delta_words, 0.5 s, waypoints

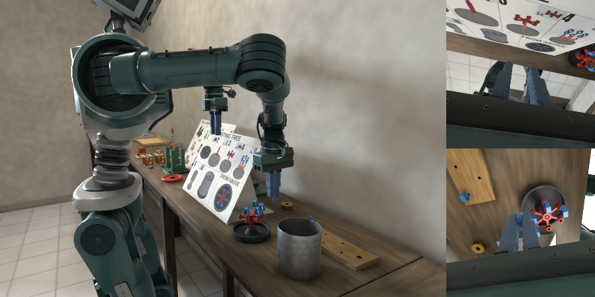R 138 287 807, 1 100 0, -87 0 -49, 8. L -30 138 1053, 1 100 0, 47 -1 -88, 25. Base. Camera 425, 0 19 98, 100 2 0

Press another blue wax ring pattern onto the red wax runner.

R left 90 up 6 away 11 ccw 2 close 8 L right 0 B500500500
